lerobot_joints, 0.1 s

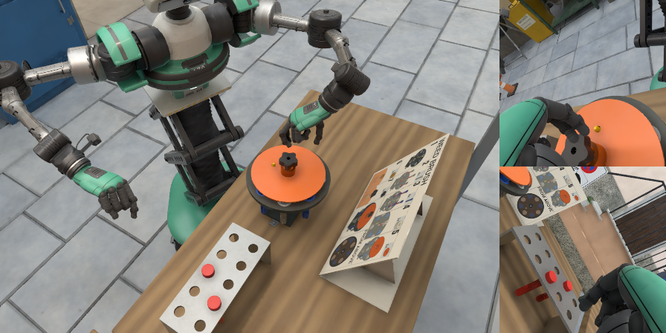R joints 86 107 -78 120 110 -31 -45, 475 -397 252, 48 -7 -87, 68 66 32, 27, tips 15 18 124, 15 76 125, 7 44 74, -10 40 66, -21 39 60. L joints 101 31 -83 66 126 -93 -87, 535 97 255, 7 -5 -100, 57 82 0, 59, tips 15 -9 125, 23 -84 126, 6 -84 125, -10 -40 66, -22 -40 59. Torso joints 243. Base. Camera 1066 -374 966, -57 32 -76, 54 84 -5
{"right_j1.pos": 86.0, "right_j2.pos": 106.7, "right_j3.pos": -78.5, "right_j4.pos": 119.6, "right_j5.pos": 110.1, "right_j6.pos": -30.9, "right_j7.pos": -45.0, "right_grip.pos": 28, "right_thumb_x.pos": 15.3, "right_thumb_y.pos": 18.0, "right_thumb_z.pos": 124.2, "right_index_x.pos": 15.2, "right_index_y.pos": 75.5, "right_index_z.pos": 125.2, "right_middle_x.pos": 6.6, "right_middle_y.pos": 43.7, "right_middle_z.pos": 73.7, "right_ring_x.pos": -9.6, "right_ring_y.pos": 40.1, "right_ring_z.pos": 66.0, "right_little_x.pos": -21.0, "right_little_y.pos": 38.7, "right_little_z.pos": 60.0, "left_j1.pos": 100.5, "left_j2.pos": 31.0, "left_j3.pos": -83.1, "left_j4.pos": 66.4, "left_j5.pos": 125.9, "left_j6.pos": -92.8, "left_j7.pos": -87.1, "left_grip.pos": 62, "left_thumb_x.pos": 15.4, "left_thumb_y.pos": -9.5, "left_thumb_z.pos": 124.5, "left_index_x.pos": 23.5, "left_index_y.pos": -83.7, "left_index_z.pos": 125.6, "left_middle_x.pos": 6.1, "left_middle_y.pos": -83.9, "left_middle_z.pos": 125.2, "left_ring_x.pos": -9.7, "left_ring_y.pos": -40.2, "left_ring_z.pos": 65.6, "left_little_x.pos": -21.9, "left_little_y.pos": -39.5, "left_little_z.pos": 58.6, "t1.pos": 243.2, "forward.pos": 0.0, "left.pos": 0.0, "turn_left.pos": 0.0}

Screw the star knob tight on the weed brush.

{"right_j1.pos": 86.0, "right_j2.pos": 106.7, "right_j3.pos": -78.6, "right_j4.pos": 119.5, "right_j5.pos": 110.2, "right_j6.pos": -30.8, "right_j7.pos": -45.3, "right_grip.pos": 28, "right_thumb_x.pos": 15.1, "right_thumb_y.pos": 17.8, "right_thumb_z.pos": 124.2, "right_index_x.pos": 15.2, "right_index_y.pos": 76.0, "right_index_z.pos": 125.2, "right_middle_x.pos": 6.7, "right_middle_y.pos": 43.5, "right_middle_z.pos": 73.2, "right_ring_x.pos": -9.7, "right_ring_y.pos": 40.1, "right_ring_z.pos": 65.8, "right_little_x.pos": -20.7, "right_little_y.pos": 38.6, "right_little_z.pos": 60.1, "left_j1.pos": 99.8, "left_j2.pos": 48.1, "left_j3.pos": -82.9, "left_j4.pos": 83.6, "left_j5.pos": 125.0, "left_j6.pos": -80.7, "left_j7.pos": -78.4, "left_grip.pos": 62, "left_thumb_x.pos": 16.0, "left_thumb_y.pos": -9.1, "left_thumb_z.pos": 124.5, "left_index_x.pos": 23.0, "left_index_y.pos": -83.3, "left_index_z.pos": 125.7, "left_middle_x.pos": 6.1, "left_middle_y.pos": -84.6, "left_middle_z.pos": 125.1, "left_ring_x.pos": -9.7, "left_ring_y.pos": -40.0, "left_ring_z.pos": 65.5, "left_little_x.pos": -21.8, "left_little_y.pos": -39.6, "left_little_z.pos": 59.1, "t1.pos": 244.0, "forward.pos": -0.1, "left.pos": 0.1, "turn_left.pos": 0.0}
